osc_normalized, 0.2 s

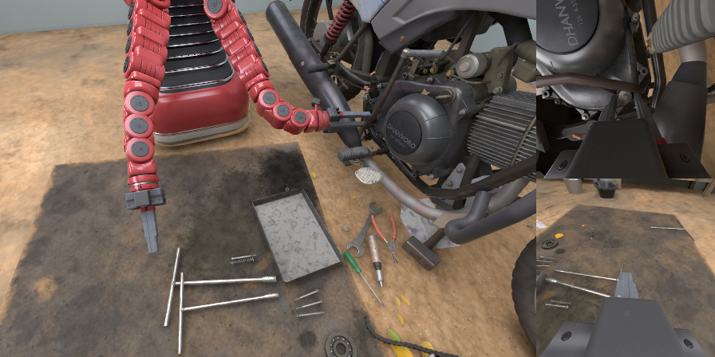R 800 -219 204, 84 -9 -53, -10 -99 0, 0. L 594 497 266, 20 98 -3, -13 0 -99, 32. Camera 1141 -82 794, -59 26 -77, 35 93 4

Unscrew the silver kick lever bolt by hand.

[0.000, 0.002, 0.000, 0.000, 0.000, 0.000, 0.99, 0.007, 0.005, 0.016, 0.006, 0.520, -0.005, 0.20]
